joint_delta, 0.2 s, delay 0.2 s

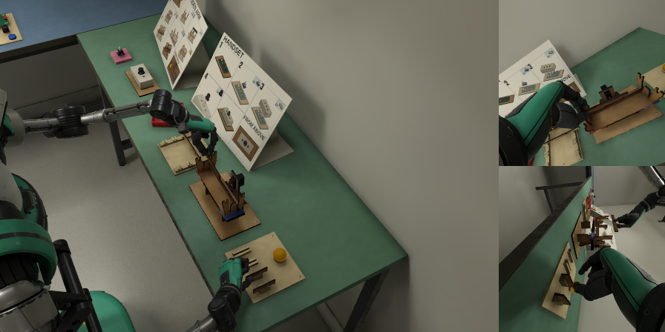R joints 8 50 -8 94 103 -47 -116, 535 -297 64, 74 9 -66, 1 99 15, 7, tips 15 31 124, 15 63 125, 7 43 74, -10 40 66, -21 39 60. L joints 57 21 -42 92 33 -86 45, 589 59 194, 0 -17 -98, -100 0 0, 0, tips 15 -40 124, 24 -54 126, 6 -55 125, -10 -42 56, -22 -42 51. Torso joints 325. Base. Camera 183 -857 1266, 35 56 -75, 87 -49 4

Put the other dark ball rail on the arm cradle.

R500499499500500500499501t500500500i500500500m500500500r500500500l500500500 L530407461429455504537500t501486495i498508497m500506497r500500500l500500500 B500500500
